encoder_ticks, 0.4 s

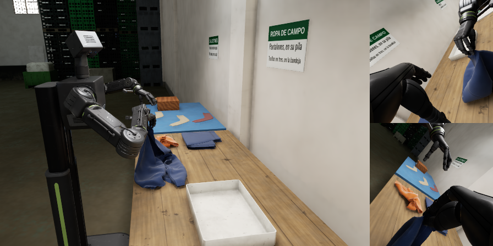R joints 54 38 -72 133 47 -46 20, 359 62 1046, 12 37 -92, 27 88 39, 0, tips 12 33 105, 19 42 106, 4 42 106, -11 38 103, -23 40 92. L joints 126 114 -118 139 103 -49 -21, 359 277 1121, 24 -25 -94, -67 66 -35, 81, tips 13 10 103, 18 -89 104, 3 -90 105, -11 -90 102, -24 -88 86. Torso joints 798. Base. Camera 363 -1360 1470, 14 95 -28, 99 -15 -1
2660,2481,1223,3563,2583,1523,2277,0,12,33,105,19,42,106,4,42,106,-11,38,103,-23,40,92,3479,3347,703,3635,3222,1489,1808,81,13,10,103,18,-89,104,3,-90,105,-11,-90,102,-24,-88,86,798,0,0,2048

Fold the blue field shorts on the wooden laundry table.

2721,2515,1287,3589,2665,1509,2298,0,17,67,86,15,22,95,4,32,100,-11,38,102,-23,40,92,3479,3347,703,3635,3222,1488,1808,81,13,10,103,18,-89,104,3,-90,105,-11,-90,102,-24,-88,86,798,0,0,2048
